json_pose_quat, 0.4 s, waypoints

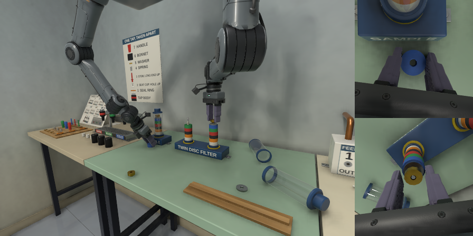R 338 -46 971, 0 0 -100, 40 92 0, 37. L 258 291 821, 52 -10 -85, -18 -98 0, 39. Base. Camera -367 -381 1130, 78 60 -19, 60 -80 -4
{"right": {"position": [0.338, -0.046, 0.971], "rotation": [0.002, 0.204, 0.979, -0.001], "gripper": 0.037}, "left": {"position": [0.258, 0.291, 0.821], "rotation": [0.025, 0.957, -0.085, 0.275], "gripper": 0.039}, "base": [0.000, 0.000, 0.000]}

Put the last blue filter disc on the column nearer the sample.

{"right": {"rotation": [-0.001, -0.234, 0.972, 0.000]}, "left": {"position": [0.258, 0.291, 0.819], "rotation": [0.024, 0.958, -0.086, 0.273], "gripper": 0.000}}
